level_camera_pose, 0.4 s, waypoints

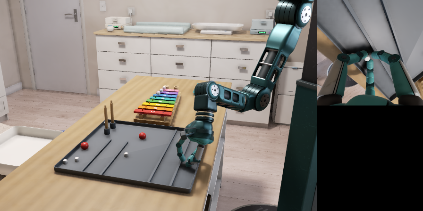R 97 563 962, -33 94 9, -22 -17 96, 15, tips 0 -17 152, 11 6 151, -15 9 152. Base. Camera 1366, 0 35 93, 100 0 0
R524641490467594509478483596015t500500500i500500500m500500500 B500500500

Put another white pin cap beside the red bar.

R524640490467594509478483596000t500506497i495497497m508496496
